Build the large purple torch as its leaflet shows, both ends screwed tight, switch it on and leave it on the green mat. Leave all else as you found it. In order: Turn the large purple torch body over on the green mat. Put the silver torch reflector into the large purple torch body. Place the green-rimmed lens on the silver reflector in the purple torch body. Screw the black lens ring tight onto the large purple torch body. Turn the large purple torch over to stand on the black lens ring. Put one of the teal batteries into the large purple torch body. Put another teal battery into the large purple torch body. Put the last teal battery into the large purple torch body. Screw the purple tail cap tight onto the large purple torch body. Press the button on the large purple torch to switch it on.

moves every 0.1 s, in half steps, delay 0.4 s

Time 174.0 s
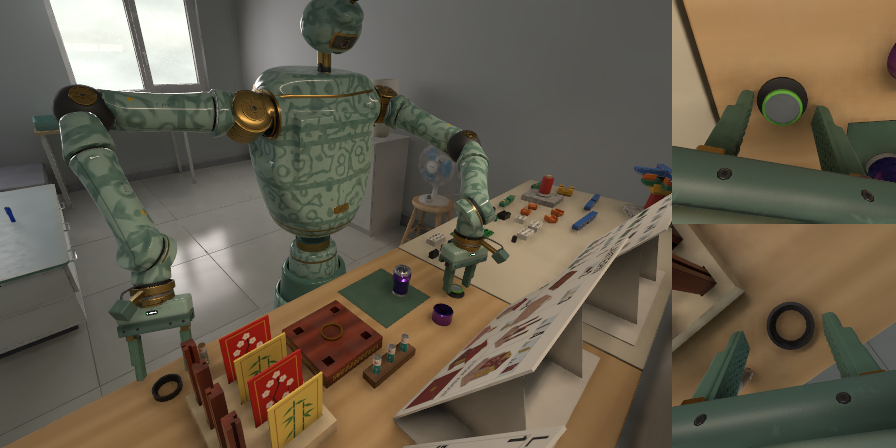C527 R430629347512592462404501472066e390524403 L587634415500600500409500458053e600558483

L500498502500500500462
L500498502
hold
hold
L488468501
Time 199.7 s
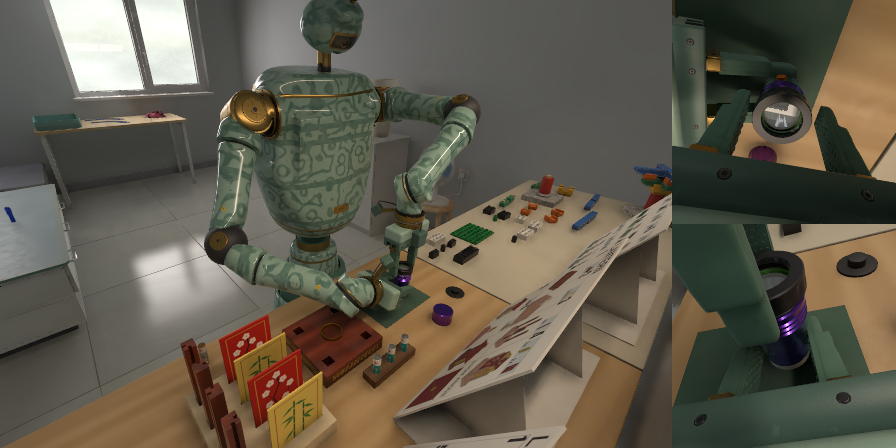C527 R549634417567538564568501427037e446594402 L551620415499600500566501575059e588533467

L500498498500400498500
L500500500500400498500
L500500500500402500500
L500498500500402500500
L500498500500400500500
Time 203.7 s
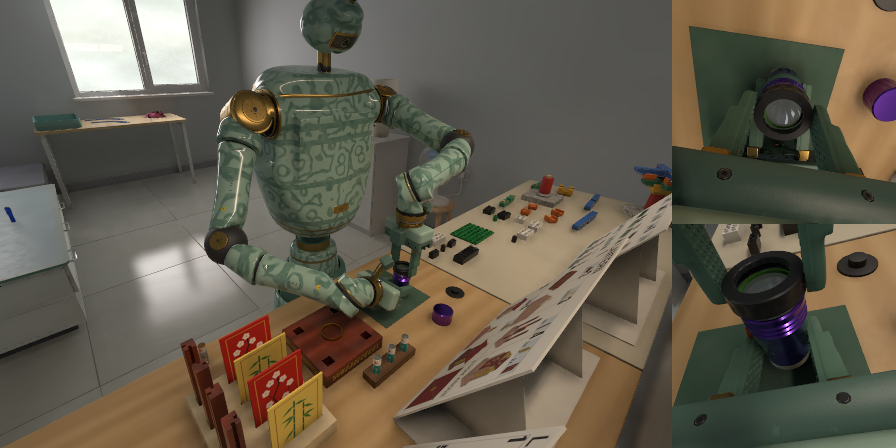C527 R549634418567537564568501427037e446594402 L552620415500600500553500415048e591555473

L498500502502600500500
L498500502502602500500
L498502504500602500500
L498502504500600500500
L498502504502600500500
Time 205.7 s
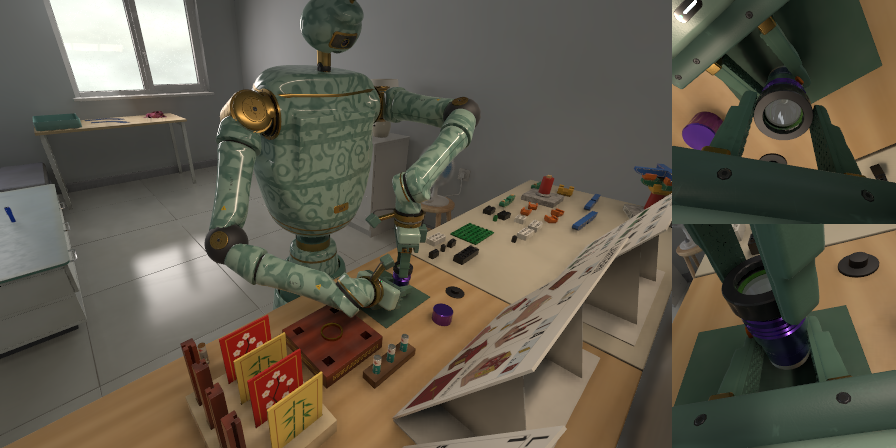C527 R549634418567537564569501427037e446594402 L551619415501600499515501599048e588534467

L500504504502594500500
L500504504502556500500
L500504504502520500500
hold
hold
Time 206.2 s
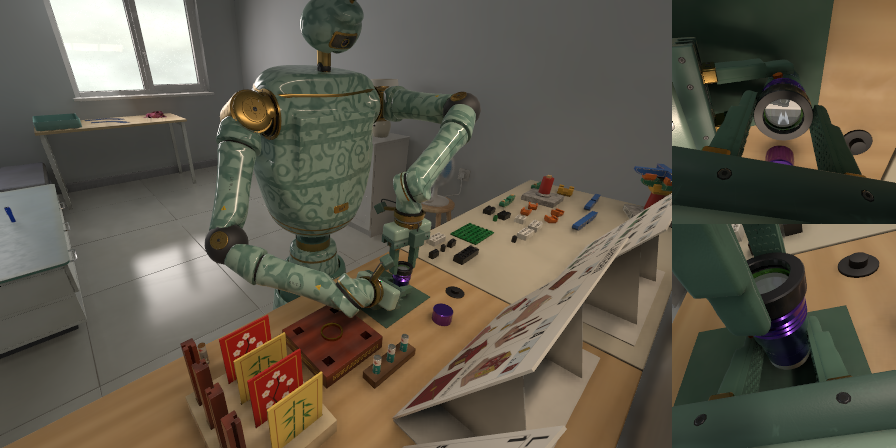C527 R549634418567537564569501427037e446594402 L551619415500600499590500544048e587531467

L500500500500500500500
hold
hold
hold
L500498502500500500500
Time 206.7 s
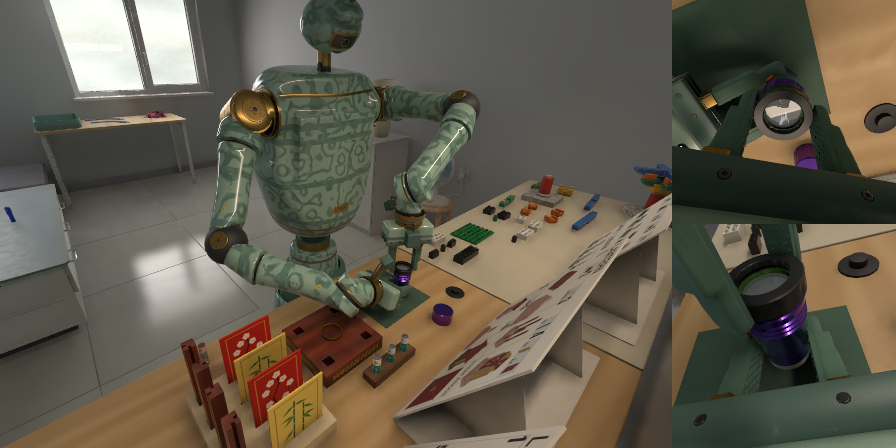C527 R549634418567537564569501427037e446594402 L551619415500600499598500519048e587530467

hold
hold
hold
L500500500500500500515
L500500500500500500511
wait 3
L498500502502472498500
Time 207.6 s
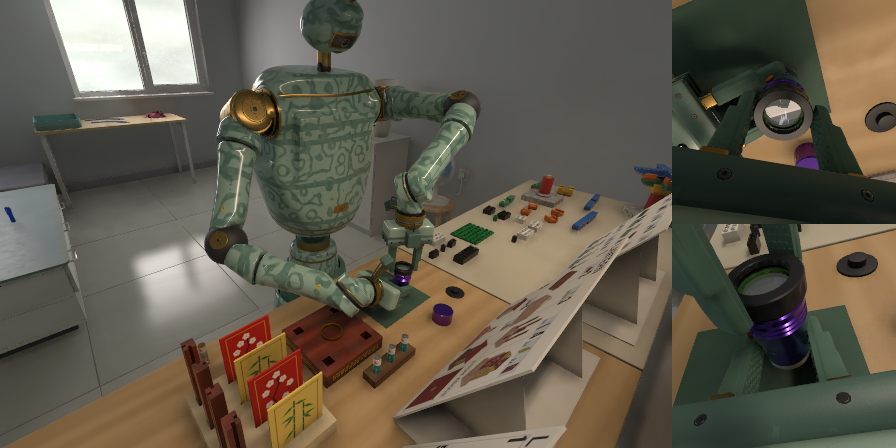C527 R549634417567538564568501427037e446594402 L551619415500600499598500519061e587530467

L498502504502430498500
L496502504502406500500
L498500502500400502500
L500500500500402500500
L500500500500400500500
L498498498500400500500
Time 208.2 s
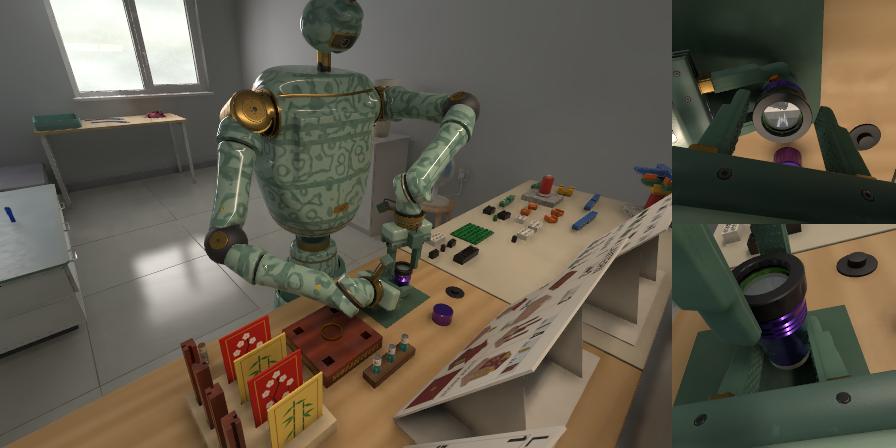C527 R549634417567538564568501427037e446594402 L551620415500600500586500552059e587531466

L500498498500400500500
L500500500500402500500
L500500500500400500500
L500498500500400500500
L500498498500400500500
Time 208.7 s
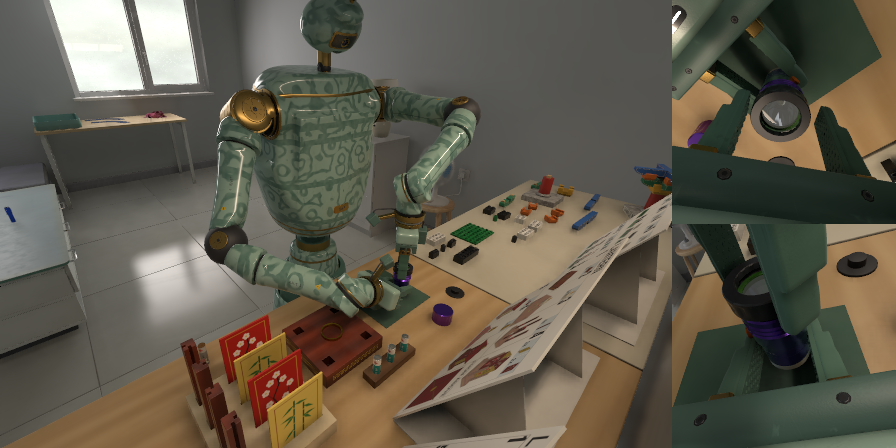C527 R549634417567538564568501427037e446594402 L551620415500600499506501600059e588534467

L500500500500400502500
L500498500500400500500
L500498500500400500500
L500500500500400500500
L502498500500402500500
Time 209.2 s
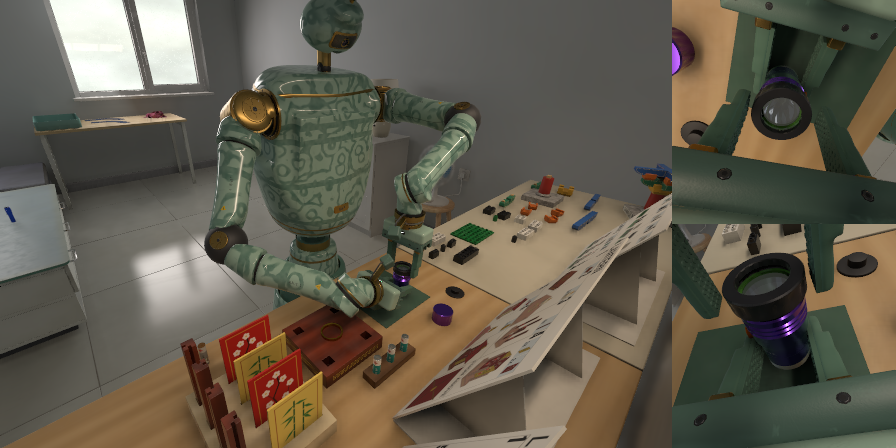C527 R549634417567538564568501427037e446594402 L551620414500600499422500562059e590537468

L502498500500400500500
L500500502500400500500
L500500502500400502500
L500498502502400502500
L500498502502402500500
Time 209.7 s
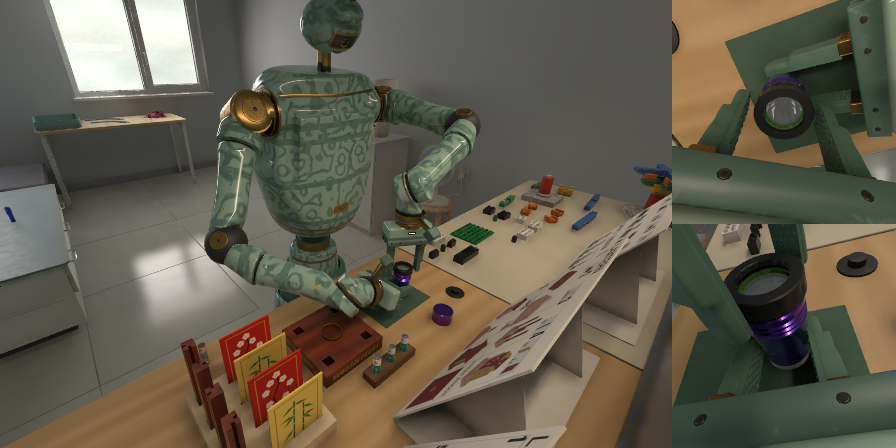C527 R549634417567538564568501427037e446594402 L551620414500600498404500471059e591542470

L500500502500400500500
L500498502500400500500
L500498502502400500500
L500500500502400500500
L500500500500400500500
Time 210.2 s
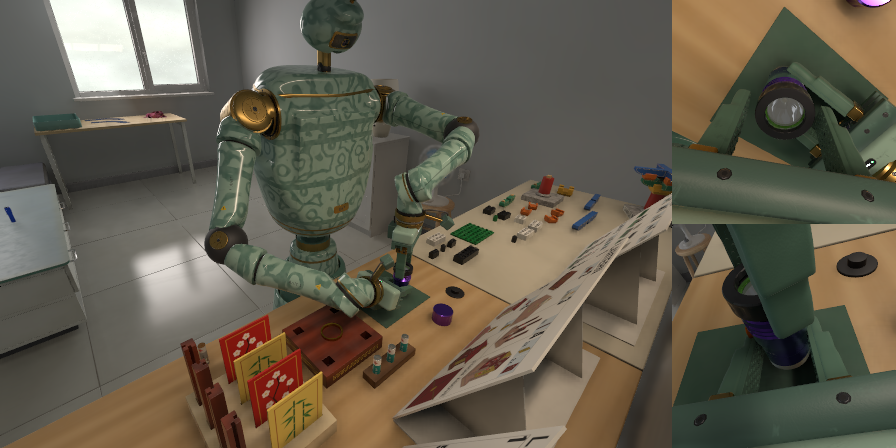C527 R549634417567538564568501427037e446594402 L552620415501600498469499405059e592547471

L500498502500400500500
L500498502500428500500
L498500502500468500500
hold
L500500500500500500460
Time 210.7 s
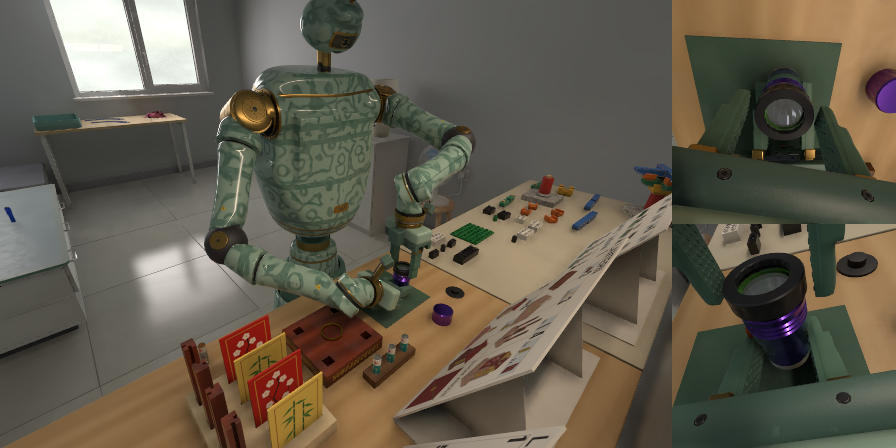C527 R549634417567538564568501427037e446594402 L552620415501600499561498421059e591553473

L500498500500502500460
L498498502500502500460
L498498502500500500490
L500500502500500500490
L500500500500500502490
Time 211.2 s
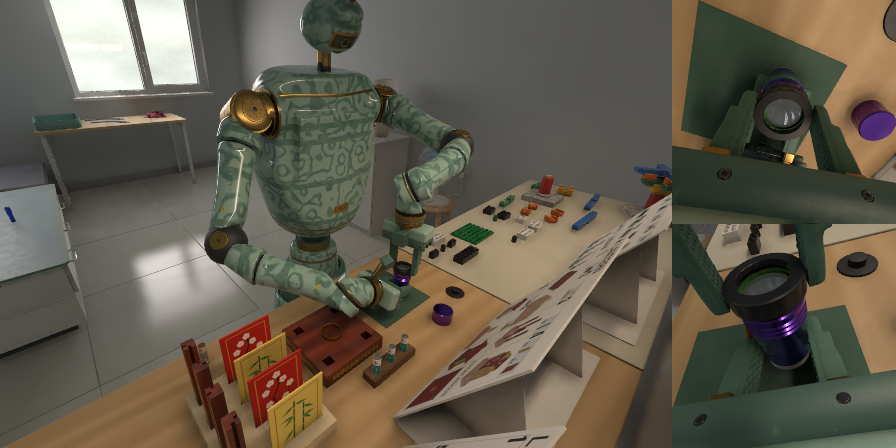C527 R549634417567538564568501427037e446594402 L552620415501600500578499437048e591556474

hold
L500498502500500500500
hold
hold
hold
L498500500500544500500
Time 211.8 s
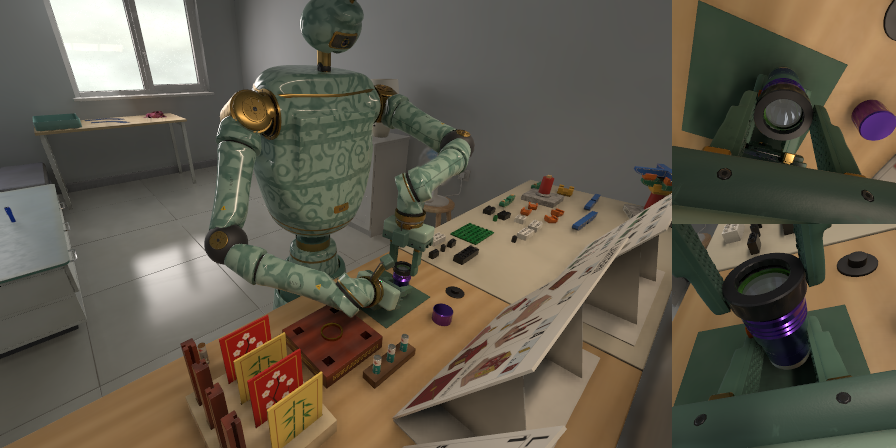C527 R549634417567538564568501427037e446594402 L552620415501600499578499437048e591556474

L498500500500586500500
L500500502500598500500
L500500502500598500500
L500500502502600498500
L498500502502600498500
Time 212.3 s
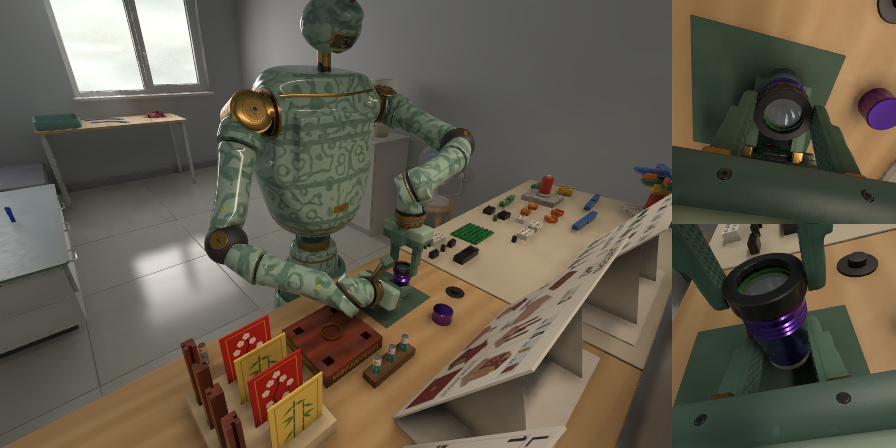C527 R549634417567538564568501427037e446594402 L552620415501600499561499421048e591555473

L498500502502600500500
L498500502502600500500
L498500502502600498500
L498500504502600498500
L498500504502600498500
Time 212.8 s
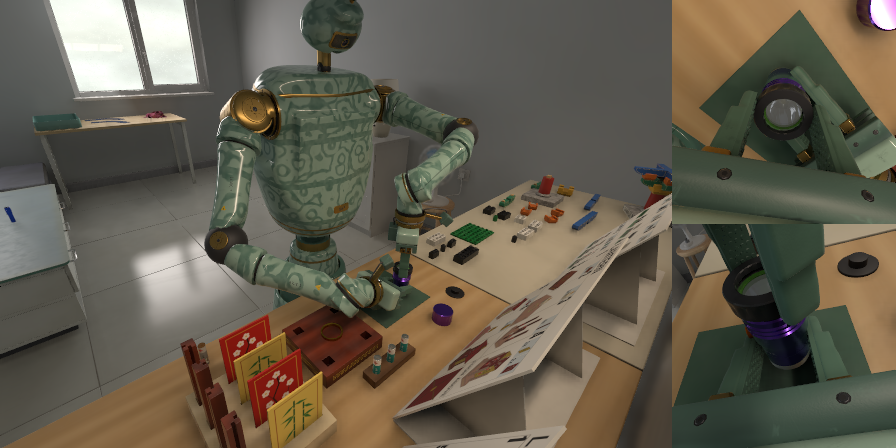C527 R549634418567537564569501427037e446594402 L552620415501600499470499405048e592548471

L498502504502598498500
L498502504502600498500
L500502504502600498500
L500502504502600498500
L500502504502600498500
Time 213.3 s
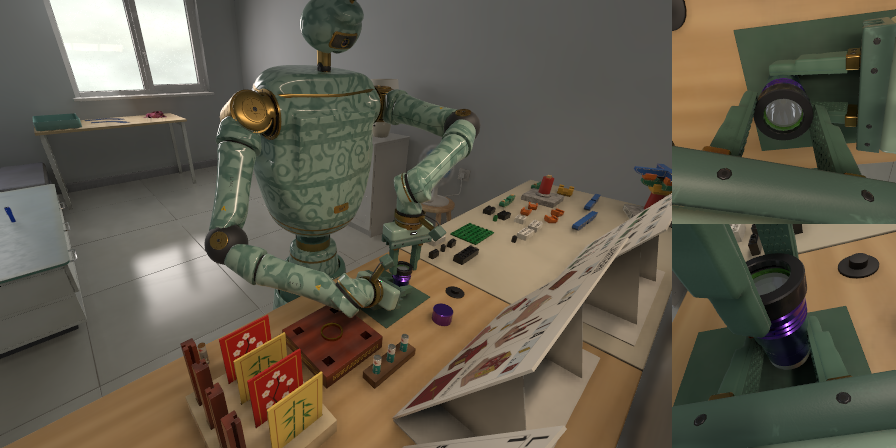C527 R549634418568537564569500427037e446594402 L551620414501600499405501470048e591542470

L500502504500598498500
L500502504500600498500
L500502504502598498500
L500502504502598498500
L500502504500600500500
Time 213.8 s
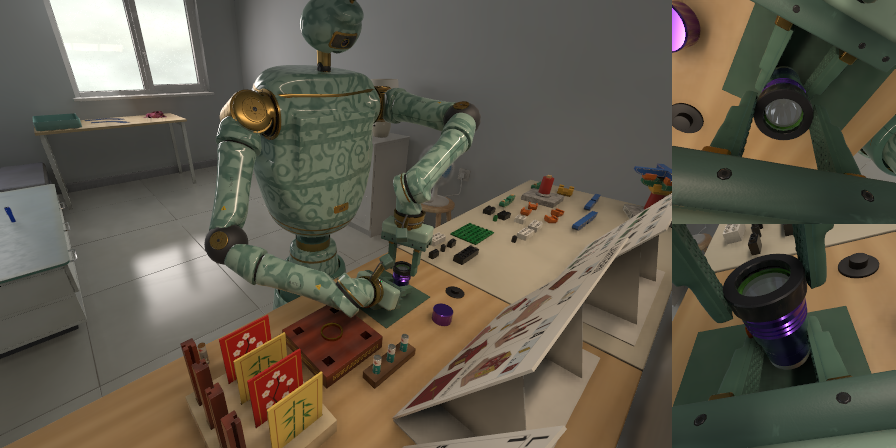C527 R549634418567537564569500427037e446594402 L551620414501600499421501562048e589537468

L500502504500600500500
L500502504502600498500e496496498
L500502504502600498500
L500502504502600500500
L500504504502600500500
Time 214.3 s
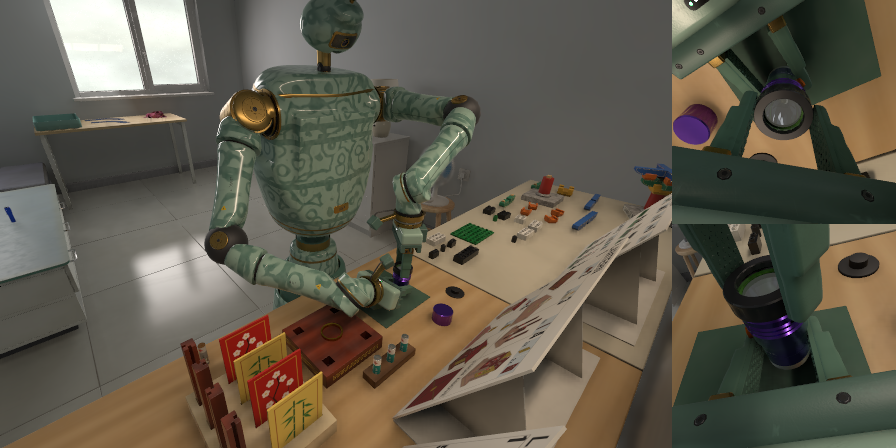C527 R549634418567538564569500427037e446594402 L551620415501600499505501600048e588533467

L500504504502600500500
L500504504502594500500
L500504504502558498500
L498504504500518498500
hold
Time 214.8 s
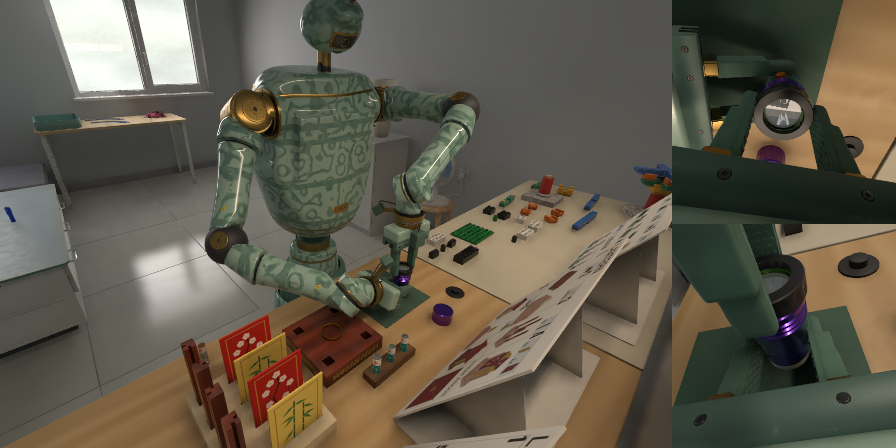C527 R549634418567537564569500427037e446594402 L551620415501600499585500553048e587531466

L500502504502500500500
hold
hold
L500498500500500500500
hold
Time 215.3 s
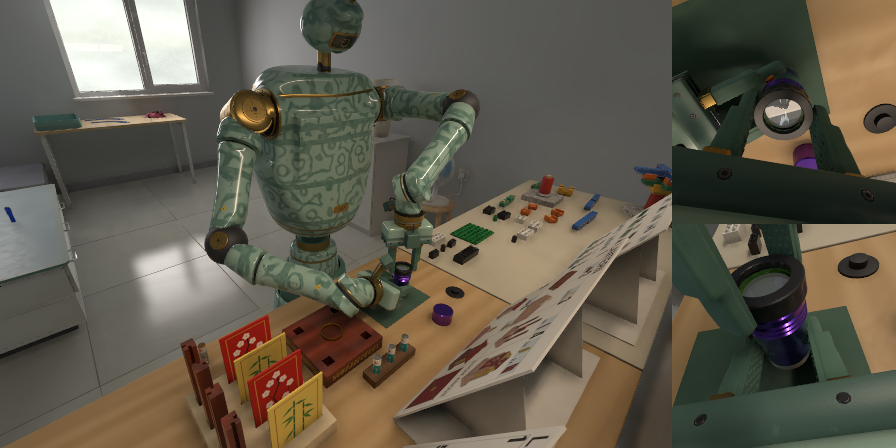C527 R549634418568537564569500427037e446594402 L551620415501600498598499520048e587530466

L500500502
hold
L500498500500500500500
hold
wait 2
L500500502500500500514
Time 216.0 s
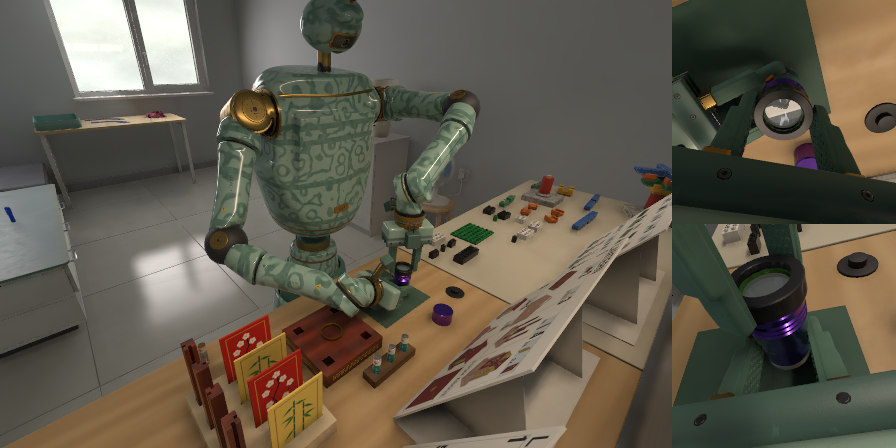C527 R549634418567538564569500427037e446594402 L551620415500600498598500519048e587530466

L500500502500500500511
hold
hold
hold
L498500502500470498500
L498502504502430498500
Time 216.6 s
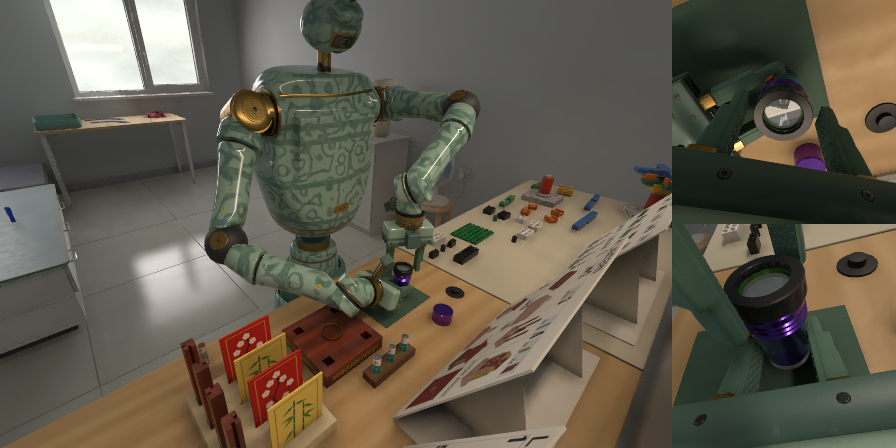C527 R549634417567538564568501427037e446594402 L551620415500600499598500519058e587530466

L498502504502408500500
L498500500500400500500
L498498500498400500500
L498498500498398500500
L500500500500398500500
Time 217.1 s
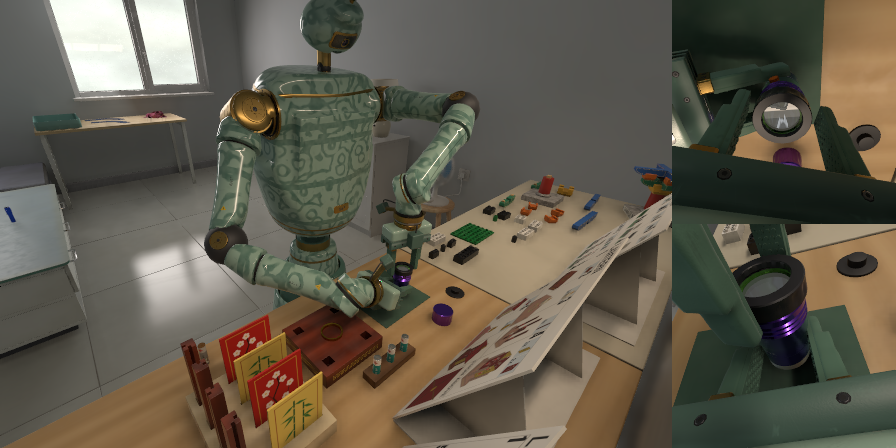C527 R549634417567538564568501427037e446594402 L551620415501600500586499552059e587530466

L500500500500400502500
L500498498500402500500
L500498500500400500500
L500498500498400500500
L500500500500400500500
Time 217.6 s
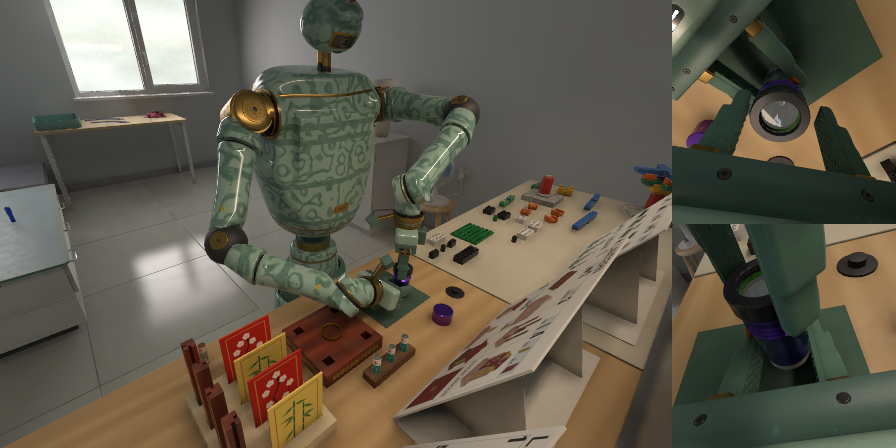C527 R549634417567538564568501427037e446594402 L551620415501600499506501600059e588533467

L500500500500400500500
L500498500500402500500
L500498500498400500500
L502498500498400500500
L502500500500400502500
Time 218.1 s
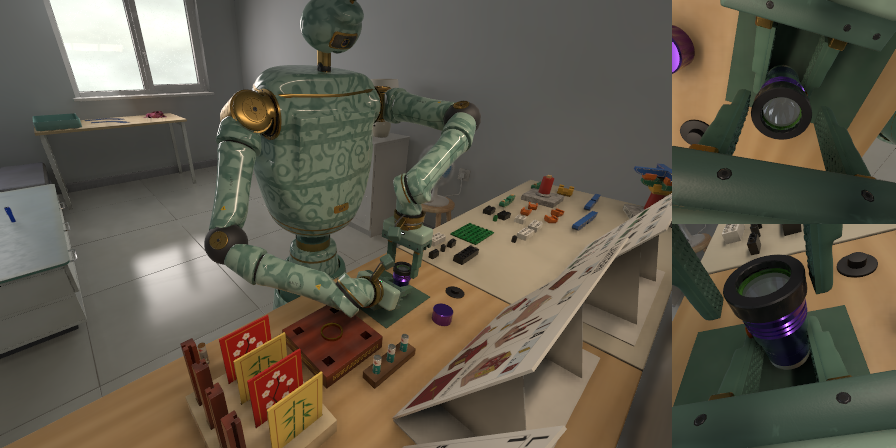C527 R549634417567538564568501427037e446594402 L551620415500600499421501562059e589537468

L500498500500400502500
L500500502500402500500
L500500502500400500500
L500498500500400500500
L500498500500400500500
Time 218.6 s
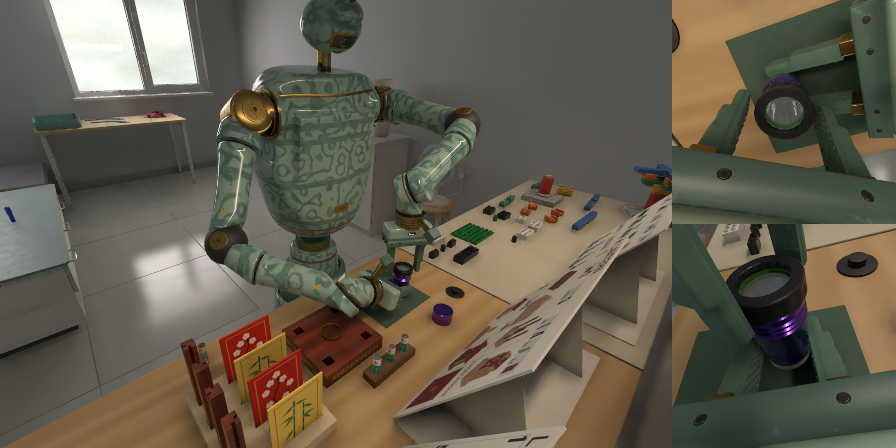C527 R549634417567538564568501427037e446594402 L552620414500600498405500470059e591541470

L500498502500400502500
L500500502500400502500
L500500502500402500500
L500498502500400500500
L498498502500400502500
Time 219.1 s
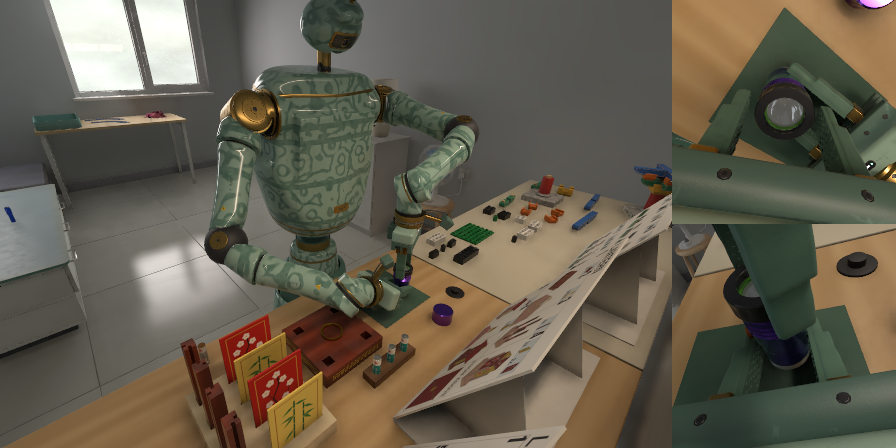C527 R549634417567538564568501427037e446594402 L552620415501600498470499405059e591546471

L500498502500402502500
L500500502502428500500
L498500502502468500500
hold
L500498500498500500460
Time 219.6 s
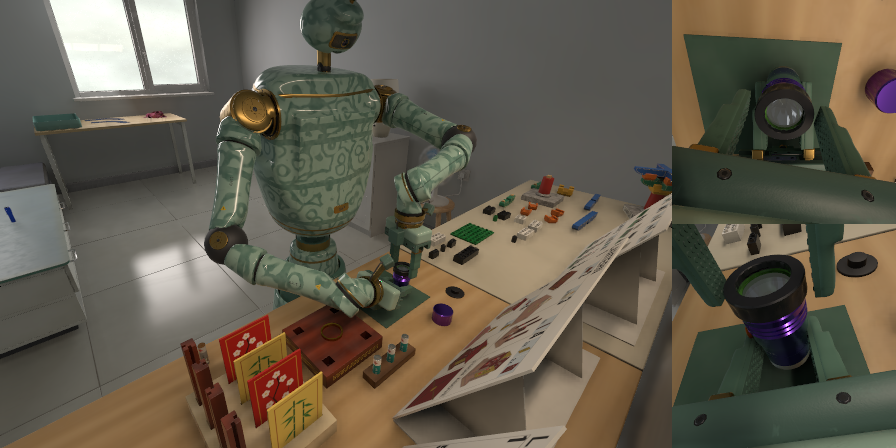C527 R549634417567538564568501427037e446594402 L551620415501600498561498421059e592553473

L500500500498502500460
L500500500500502500460
L498500502500500500490
L500500502500500500490
L500500502500500500490
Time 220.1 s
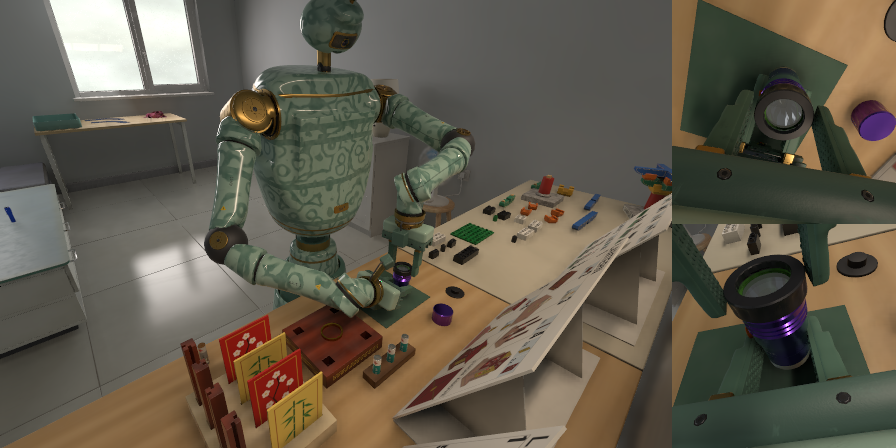C527 R549634417567538564568501427037e446594402 L552620415501600499578498438048e591555474

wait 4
L500500500500544500500
L500500500502586498500
L500500500502598498500
L500500502500600498500
L500500502500600498500
